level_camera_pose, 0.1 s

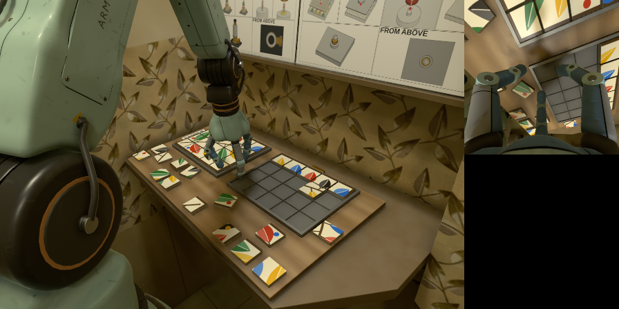R -33 418 655, 3 100 7, 98 -2 -22, 56, tips 0 -36 147, 31 18 147, -32 18 147. Base. Camera 1294, -5 51 86, 100 9 0
R492605414503600507598498478056t500500500i500500500m500500500 B500500500

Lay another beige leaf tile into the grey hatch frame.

R477605418502600505591501458057
